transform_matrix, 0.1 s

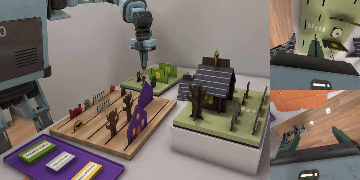R 310 -507 1057, 0 0 -100, 0 -100 0, 110. L 306 500 891, 0 -1 -100, 100 10 0, 4. Base. Camera 1026 -334 1235, -63 67 -40, 74 67 -5
right matrix: 1.000 0.000 0.000 0.310 0.000 -1.000 0.000 -0.507 0.000 0.000 -1.000 1.057; gripper: 0.110
left matrix: -0.098 0.995 0.000 0.306 0.995 0.098 -0.005 0.500 -0.005 -0.001 -1.000 0.891; gripper: 0.004
base: 0.000 0.000 0.000

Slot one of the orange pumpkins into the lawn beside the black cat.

left matrix: -0.096 0.995 0.003 0.307 0.995 0.096 -0.005 0.500 -0.005 0.002 -1.000 0.873; gripper: 0.000
